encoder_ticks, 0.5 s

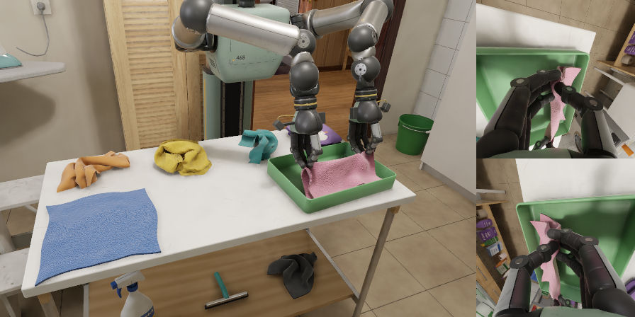R joints 113 16 -115 81 -66 7 -25, 681 -89 891, 33 0 -94, -94 -1 -33, 0, tips 0 -4 142, 23 -3 141, 0 14 147, -23 6 145. L joints 112 18 -115 81 -66 6 -26, 685 109 892, 33 -1 -94, 94 1 33, 2, tips 0 7 142, 23 -1 143, 0 -13 146, -23 -7 145. Torso joints 603. Base. Camera 1324 -604 1374, -78 36 -51, 41 91 3
3329,2226,737,2966,1295,2125,1766,0,0,-4,142,23,-3,141,0,14,147,-23,6,145,3326,2257,740,2969,1294,2121,1753,2,0,7,142,23,-1,143,0,-13,146,-23,-7,145,603,0,0,2048

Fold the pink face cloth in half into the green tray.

3316,2251,744,3036,1287,2104,1808,0,0,15,130,23,-4,141,0,-5,140,-23,-5,140,3322,2279,734,3042,1297,2104,1800,0,0,-14,130,23,2,141,0,3,140,-23,3,141,603,0,0,2048
